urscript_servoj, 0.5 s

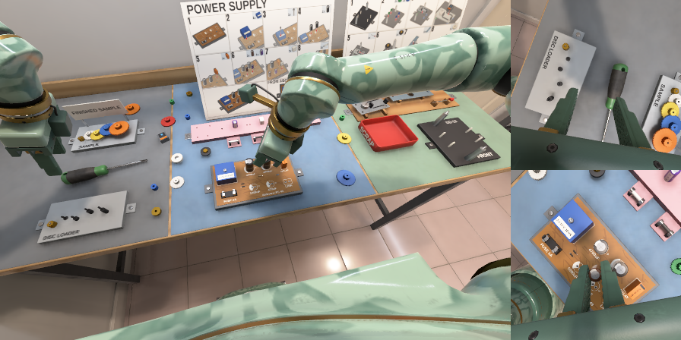R joints 102 42 -98 128 -125 78 6, 422 -82 95, 17 30 -94, 87 -49 0, 14. L joints -44 137 44 108 -113 100 121, 477 331 136, -5 36 -93, 99 14 1, 46. Torso joints 266. Base. Head -12 58. Camera 164 -15 464, 52 -11 -85, -21 -98 0
servoj([1.7796, 0.7307, -1.7122, 2.2350, -2.1868, 1.3545, 0.1126]) # right
rq_move(222) # right
servoj([-0.7689, 2.3856, 0.7680, 1.8832, -1.9651, 1.7448, 2.1056]) # left
rq_move(148) # left
set_torso([0.266])
set_base([0.000, 0.000, 0.0000])
set_head([-0.2139, 1.0077])

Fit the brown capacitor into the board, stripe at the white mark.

servoj([1.6978, 0.6723, -1.7712, 2.2367, -2.2169, 1.2709, -0.0230]) # right
rq_move(255) # right
set_base([0.000, 0.000, -0.0002])
